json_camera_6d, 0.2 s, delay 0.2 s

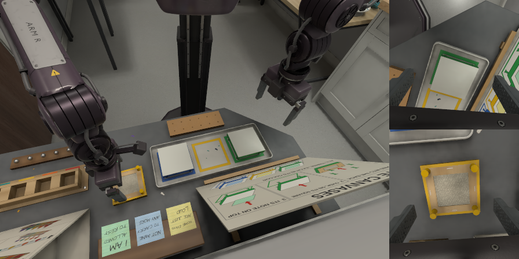R -210 136 547, -2 56 83, 29 80 -53, 108. L 236 -66 589, -2 57 82, 51 72 -48, 110. Base. Camera 1415, 2 -56 -83
{"right": {"position": [-0.210, 0.136, 0.547], "rotation": [0.957, -0.229, 0.180, 0.290, 0.795, -0.532], "gripper": 0.108}, "left": {"position": [0.236, -0.066, 0.589], "rotation": [0.860, -0.410, 0.306, 0.511, 0.716, -0.477], "gripper": 0.110}, "base": [0.000, 0.000, 0.000]}

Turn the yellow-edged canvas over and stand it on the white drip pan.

{"right": {"position": [-0.208, 0.151, 0.577], "rotation": [0.956, -0.231, 0.182, 0.294, 0.794, -0.533], "gripper": 0.110}, "left": {"position": [0.236, -0.065, 0.589], "rotation": [0.860, -0.409, 0.306, 0.510, 0.716, -0.476], "gripper": 0.110}, "base": [0.000, 0.000, 0.000]}
